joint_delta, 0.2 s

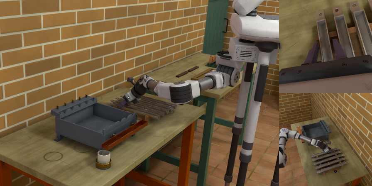R joints -56 87 103 121 133 52 -55, 782 -92 48, 60 -28 -75, -42 -91 0, 40. Torso joints 624. Base. Camera 492 1777 792, 10 -94 -33, -99 -13 6

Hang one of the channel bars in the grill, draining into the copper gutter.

R504489518489518486499500 T504 B500500500
